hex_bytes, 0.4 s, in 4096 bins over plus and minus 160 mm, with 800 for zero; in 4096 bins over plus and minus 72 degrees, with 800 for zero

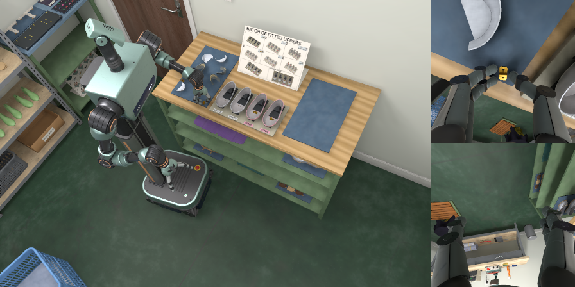R -395 1560 700, 34 93 -13, 58 -10 81, 126, tips 0 -75 146, 12 74 147, -12 74 147. L -315 1701 1281, 1 100 0, 100 -1 -9, 19, tips 0 18 145, 12 -18 146, -12 -17 146. Base. Camera 1726, -12 86 49, 99 14 0

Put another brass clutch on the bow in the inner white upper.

800800800800800800000800800800800800800800800800800800800800800800ECA8007B57FF800829801800835800800800800
